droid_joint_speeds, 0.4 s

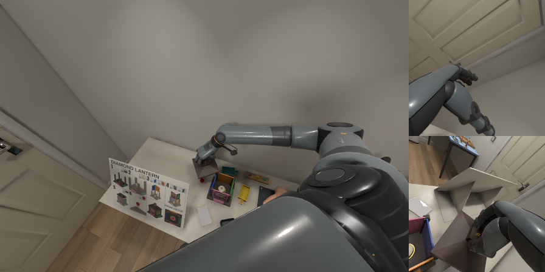R joints 28 66 -58 109 92 -43 -55, 449 -179 1002, 1 1 -100, 9 100 1, 24, tips 17 26 123, 25 66 125, 6 66 125, -13 42 57. L joints -41 23 59 136 -88 43 -107, 370 432 1447, 84 -54 5, -53 -81 25, 96, tips 17 13 122, 29 -106 123, 6 -107 125, -18 -107 121. Torso joints 917. Base. Head -23 51. Camera 120 -30 1666, 58 -25 -78, -40 -92 0

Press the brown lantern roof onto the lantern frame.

[-0.04, 0.15, 0.01, 0.10, 0.36, -0.66, -1.17, 0.91, 0.000, 0.000, 0.000, 0.000, 0.000, 0.000, 0.000, 0.000, 0.000, 0.000, 0.000, 0.000, 0.00, 0.00, 0.00, 0.00, 0.00, 0.00, 0.00, 0.00, 0.000, 0.000, 0.000, 0.000, 0.000, 0.000, 0.000, 0.000, 0.000, 0.000, 0.000, 0.000, 0.000, 0.000, 0.000, 0.000, 0.00, 0.00]
